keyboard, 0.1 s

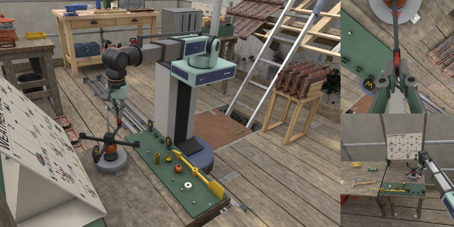R -183 500 825, 0 100 -1, -98 0 18, 5. Base. Camera 1424, 3 51 86, 100 -5 0

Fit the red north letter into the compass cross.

> z18
